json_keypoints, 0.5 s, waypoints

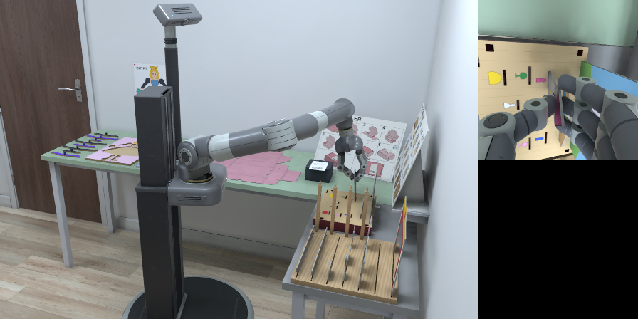R 703 129 152, 27 -6 -96, 94 -21 28, 0, tips 0 -12 175, 30 8 178, 0 8 178, -30 8 177. Base. Camera 380 -1638 858, -9 93 -35, 100 9 0
{"arm": {"points": [670.6, 136.6, 267.2, 693.7, 131.5, 149.1, 712.5, 127.3, 154.7], "thumb": [0.0, -12.5, 174.8], "index": [30.3, 7.6, 177.8], "middle": [0.0, 7.9, 177.9], "ring": [-30.3, 7.5, 177.1]}, "base": [0.0, 0.0, 0.000]}

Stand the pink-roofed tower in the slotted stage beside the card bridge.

{"arm": {"points": [681.6, 133.4, 265.1, 700.6, 129.7, 146.3, 719.5, 125.5, 151.1], "thumb": [0.0, 4.9, 166.7], "index": [30.3, 0.0, 174.2], "middle": [0.0, -4.0, 172.8], "ring": [-30.3, 1.5, 174.1]}}
